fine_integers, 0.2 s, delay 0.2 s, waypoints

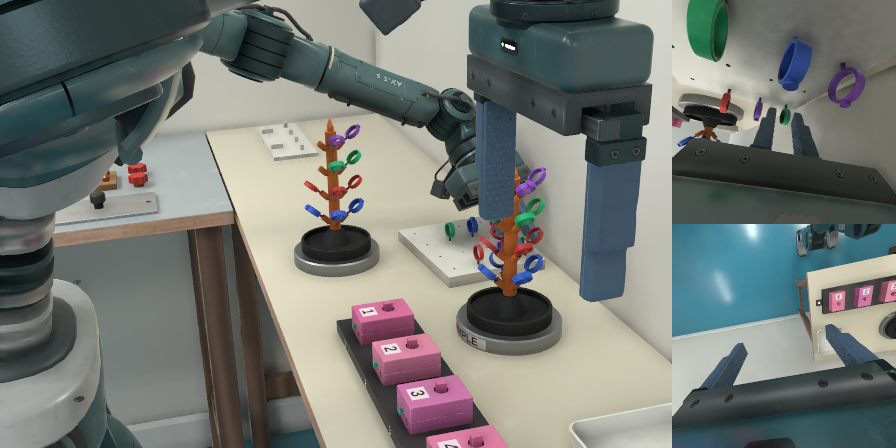R 315 -362 324, 0 0 -100, 0 100 0, 110. L 616 231 40, 24 -67 -71, 96 29 5, 23. Base. Camera 88 -767 515, 24 90 -37, 96 -27 -5
31498,-36238,32388,-16,31415,6,11000,61637,23077,3996,14648,19348,-5548,2272,0,0,0

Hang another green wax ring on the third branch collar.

31495,-36240,32391,-13,31416,12,11000,61757,22909,3612,14642,19319,-5339,2271,3,-46,0
